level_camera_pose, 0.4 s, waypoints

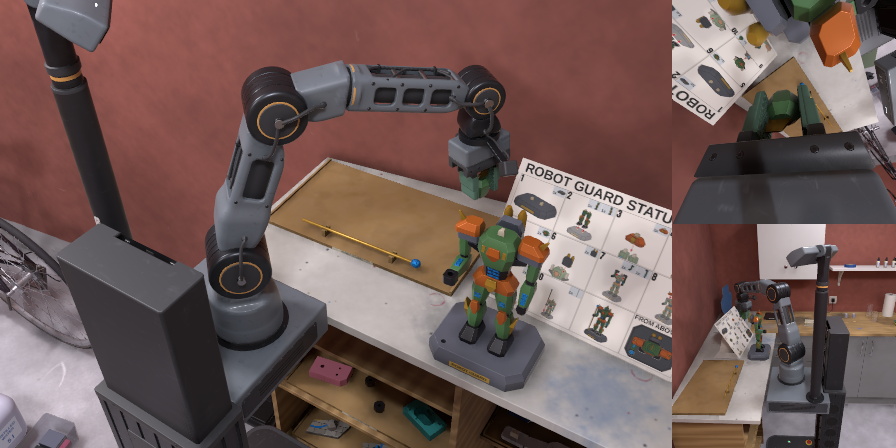R 229 791 1040, 9 100 -4, -86 6 -50, 33. Base. Camera 1121, -2 64 77, 100 4 0
R557698510509600496414506450033 B500500500

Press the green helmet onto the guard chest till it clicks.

R561690490513599492435503424022
